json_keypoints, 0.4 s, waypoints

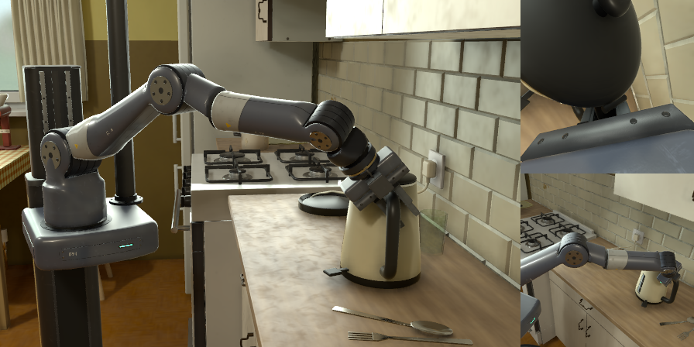R 678 473 146, 18 65 -74, 36 66 66, 24. Camera 1430 -225 446, -86 46 -22, 47 88 0
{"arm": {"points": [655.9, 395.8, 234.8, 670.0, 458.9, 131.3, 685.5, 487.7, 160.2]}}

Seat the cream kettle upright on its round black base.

{"arm": {"points": [658.4, 393.6, 266.1, 675.5, 465.9, 171.3, 682.8, 478.9, 184.6]}}
